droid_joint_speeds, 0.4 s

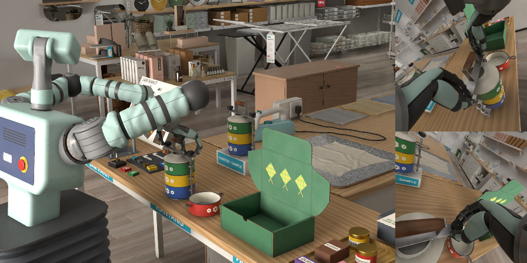R joints 111 60 -98 120 -147 110 -72, 501 -176 187, 17 12 -98, 57 -82 0, 23, tips 13 21 104, 18 58 105, 4 57 105. L joints 100 44 -82 91 111 -51 34, 527 -34 186, -17 -13 -98, -63 78 0, 22, tips 15 -21 105, 18 -56 105, 4 -56 105. Torso joints 220. Base. Camera -775 -1477 812, 68 67 -29, 69 -72 -4

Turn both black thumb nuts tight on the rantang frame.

[0.00, 0.02, 0.00, 0.02, 0.00, -0.03, -0.02, 0.62, 0.001, -0.007, 0.000, 0.000, 0.004, 0.000, 0.000, 0.004, 0.000, 0.01, 0.00, -0.02, 0.02, -0.03, 0.01, 0.06, 0.62, -0.002, 0.006, 0.000, 0.000, -0.009, 0.000, 0.000, -0.009, 0.000, 0.000, 0.000, 0.000, 0.000]
